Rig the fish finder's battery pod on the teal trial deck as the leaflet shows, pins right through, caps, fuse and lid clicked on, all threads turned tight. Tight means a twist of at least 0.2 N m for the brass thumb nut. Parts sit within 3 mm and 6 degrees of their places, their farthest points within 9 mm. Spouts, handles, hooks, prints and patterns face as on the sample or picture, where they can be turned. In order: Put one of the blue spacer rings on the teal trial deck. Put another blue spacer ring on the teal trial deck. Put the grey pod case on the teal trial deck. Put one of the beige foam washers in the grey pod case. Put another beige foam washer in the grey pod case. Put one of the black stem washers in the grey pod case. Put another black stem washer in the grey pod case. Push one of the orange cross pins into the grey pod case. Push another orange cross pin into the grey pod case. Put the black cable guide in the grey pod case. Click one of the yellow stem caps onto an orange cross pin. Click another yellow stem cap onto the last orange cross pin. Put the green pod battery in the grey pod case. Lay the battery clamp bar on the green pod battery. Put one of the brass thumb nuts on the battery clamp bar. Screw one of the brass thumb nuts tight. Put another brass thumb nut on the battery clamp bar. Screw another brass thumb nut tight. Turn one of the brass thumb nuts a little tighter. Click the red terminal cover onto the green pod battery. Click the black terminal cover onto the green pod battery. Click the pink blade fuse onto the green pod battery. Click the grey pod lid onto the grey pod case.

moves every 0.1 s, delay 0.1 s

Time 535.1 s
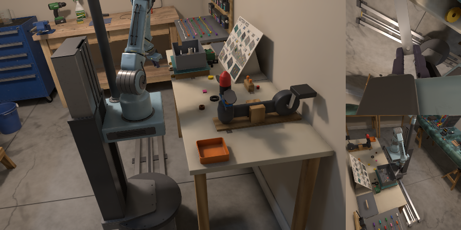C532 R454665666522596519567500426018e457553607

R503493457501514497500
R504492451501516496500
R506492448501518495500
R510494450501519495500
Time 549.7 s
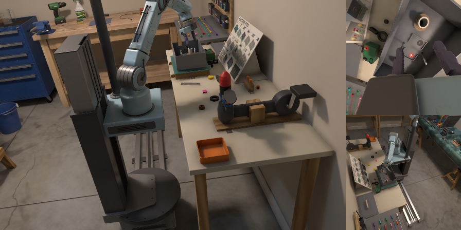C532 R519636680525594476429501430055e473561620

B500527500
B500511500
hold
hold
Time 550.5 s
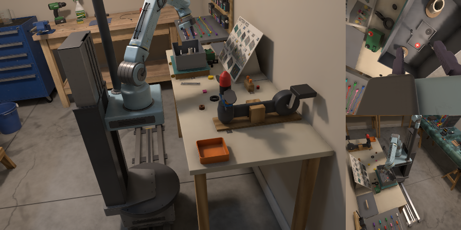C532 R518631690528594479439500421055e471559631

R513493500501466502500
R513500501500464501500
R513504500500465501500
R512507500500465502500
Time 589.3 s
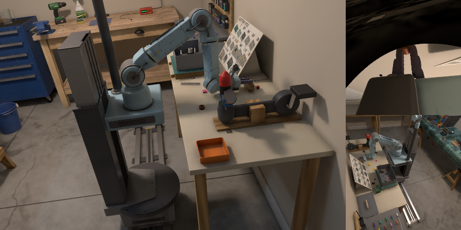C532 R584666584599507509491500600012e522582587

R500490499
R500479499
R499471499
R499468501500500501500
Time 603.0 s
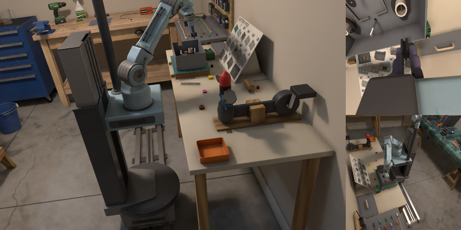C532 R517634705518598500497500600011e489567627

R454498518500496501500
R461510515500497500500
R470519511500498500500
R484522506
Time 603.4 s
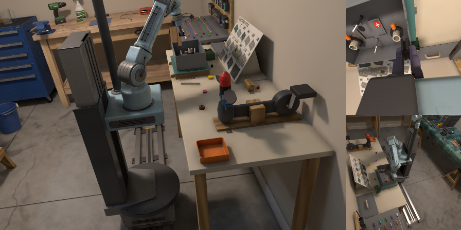C532 R498635712517598501492500600011e481565632

R495519503500500500500
R500511500
R500504500
hold
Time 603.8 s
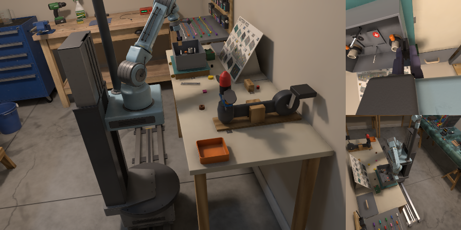C532 R496641713517598501491500600011e480568635

hold
R500503500
R501506500
R501508500
R500507500
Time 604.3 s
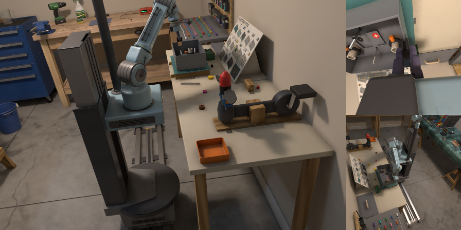C532 R496643713517598501491500600011e481568635

R500509500
R500511500
R500512500
R500510500
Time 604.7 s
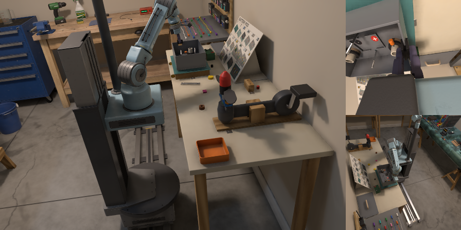C532 R496647713517598501491500600011e481570636

R500506500
hold
hold
R500501500500500500510
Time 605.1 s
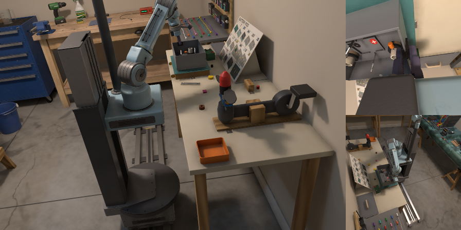C532 R496650713517598501491500600011e482570636

R500501500500500500508
hold
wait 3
R500499499
R500498498
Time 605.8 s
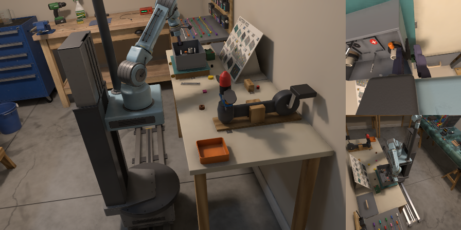C532 R496650713517598501491500600019e482571636

R500491499
R500482499
R503473493
R507469485500502501523
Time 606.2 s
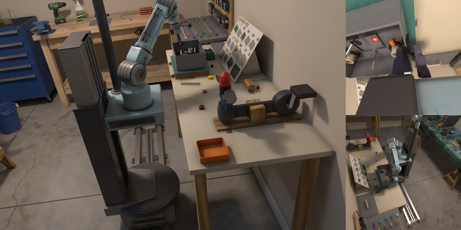C532 R496646713517598501491500600019e481569635

R514475472499506502500e506481475
R519484462499509502500e510480468
R522493456500510502500
R521498454500511503500
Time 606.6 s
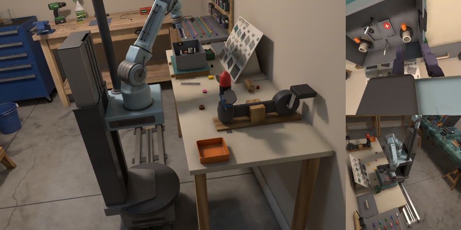C532 R501635701515599500499501600039e483560624

R522502454500512503500
R523503455500511503500
R522504455500511503500
R522504454500512503500
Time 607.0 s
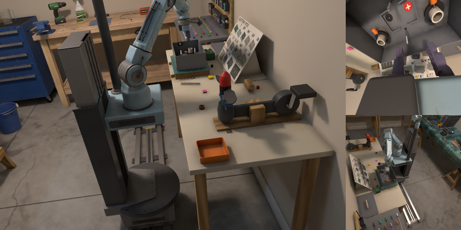C532 R511635681511599498516500599042e486553609

R522504454500512503500
R522504454501511503500
R522504455501511502500
R522504454501512502500
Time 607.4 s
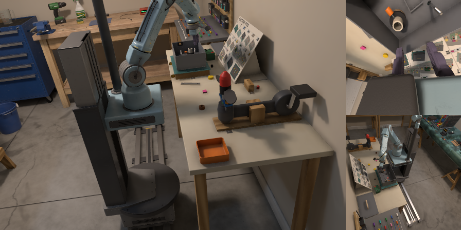C532 R520637660506600498533500594042e487548596

R522506455501511503500
R522510456501511503500
R519520463501510502500
R514532470500509502500
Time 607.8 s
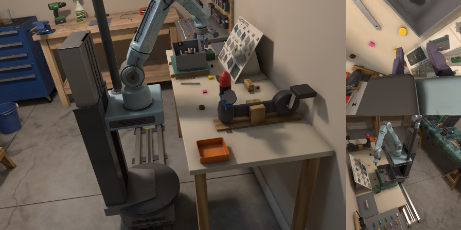C532 R530640640502600499549500587042e487546585

R509542482500506501500
R505548491
R501548498
R500544500500500500500
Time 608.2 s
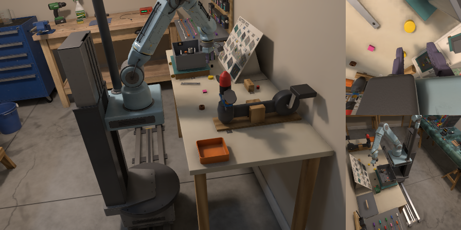C532 R534657631500600499557501582042e496552583

R500534500
R499521500
R499510500
hold
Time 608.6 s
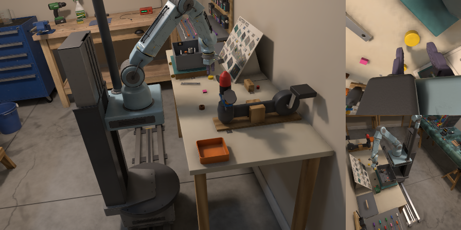C532 R533673631499600499557501582042e503559588

hold
hold
R500508501
R500516501
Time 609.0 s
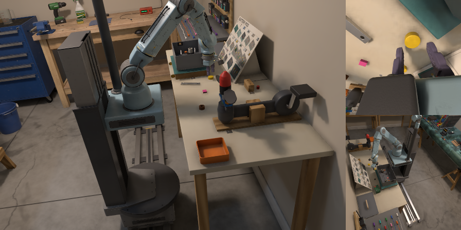C532 R533674631500600499557501582042e504560588

R501518501501500500500
R500514500
R500508500
hold
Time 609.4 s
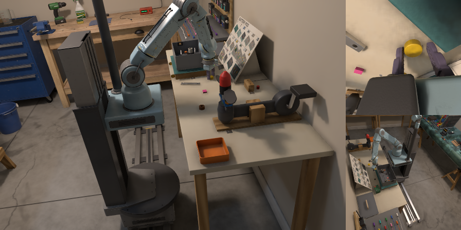C532 R533681631500600500557500582042e507563590

hold
R500500500500500500460
R500500500500500500460
R500500500500500500460
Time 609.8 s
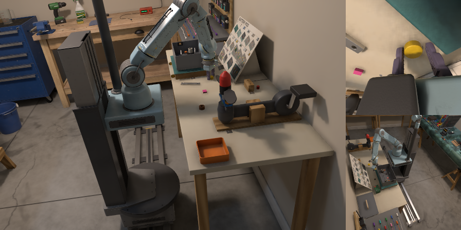C532 R533681631500600500557500582036e507564590

hold
hold
hold
hold
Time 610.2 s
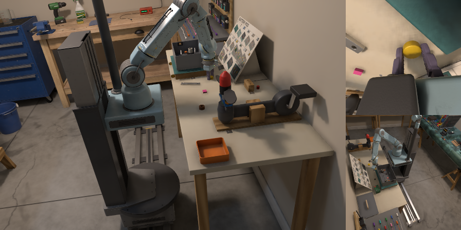C532 R533681631500600500557500582032e507564590

hold
R500490500
R500479500
R500467499
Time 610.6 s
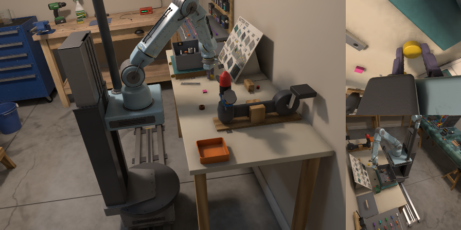C532 R534678631500600500557500582032e507563590

R500457499
R499452501
R498451503
R494452508
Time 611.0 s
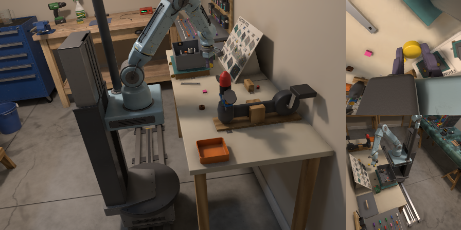C532 R533659631500600500557500582032e498554584

R487455515
R480464524
R475472531
R471480536
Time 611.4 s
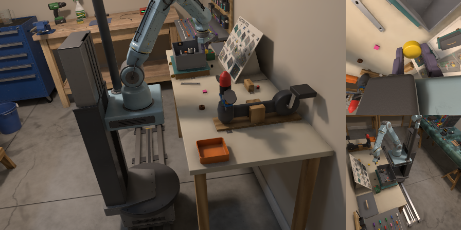C532 R527641640500600500557500582032e487546583

R471489536
R474502533
R480515526
R487529516500500500500
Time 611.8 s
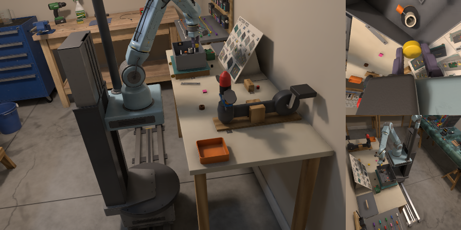C532 R515638655500600500557500582032e483545591

R494536507
R498532502
R500522500
R500510499
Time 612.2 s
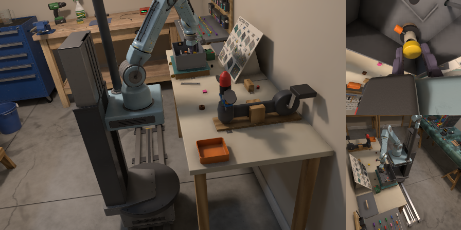C532 R513652658500600500557500582032e488550598

hold
hold
R500503500
R500507500
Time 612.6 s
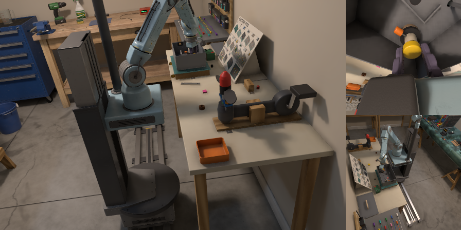C532 R513653658500600500557500582032e489551598

R500508501
R500506500
R500504500
hold
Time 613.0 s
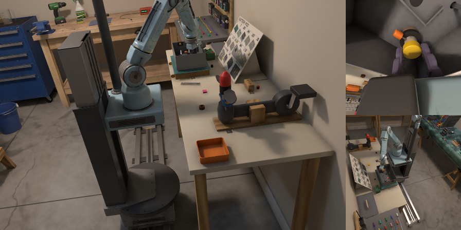C532 R513656658500600500557500582032e490552599

hold
hold
R500503500
R500506500
R500508500
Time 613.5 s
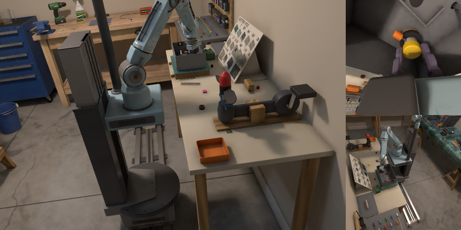C532 R513657658500600500557500582032e491553600

R500511500
R500514499
R500516500
R500517500
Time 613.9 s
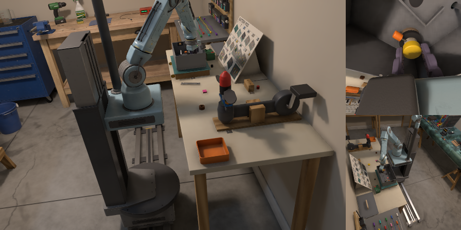C532 R513658658501600501557498582032e491553600

hold
hold
R500511500
R500506500
R500502500
